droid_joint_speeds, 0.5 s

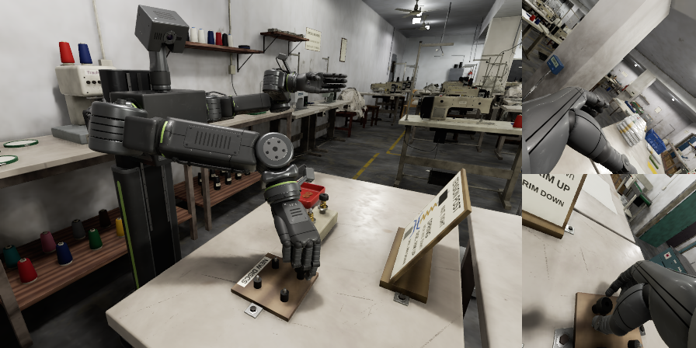R joints 99 32 -108 64 -113 68 -105, 697 -269 34, 0 0 -100, 82 -57 0, 20, tips 12 17 105, 12 62 105, 6 37 62, -9 34 56, -18 33 50. L joints 94 58 -72 128 17 -78 164, 572 190 338, 85 -52 0, -52 -85 -2, 81, tips 13 10 103, 18 -89 104, 3 -90 105, -11 -90 102, -24 -88 86. Torso joints 620. Base. Camera 841 -642 348, -49 80 -34, 85 52 0

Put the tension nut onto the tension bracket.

[0.00, 0.00, 0.00, 0.00, 0.00, 0.00, 0.00, 1.00, 0.000, 0.015, 0.000, 0.001, -0.017, 0.000, 0.000, 0.000, 0.000, 0.000, 0.000, 0.000, 0.000, 0.000, 0.000, 0.00, 0.00, 0.00, 0.00, 0.00, 0.00, 0.00, 0.00, 0.000, 0.000, 0.000, 0.000, 0.000, 0.000, 0.000, 0.000, 0.000, 0.000, 0.000, 0.000, 0.000, 0.000, 0.000, 0.000, 0.000, 0.000, 0.000]
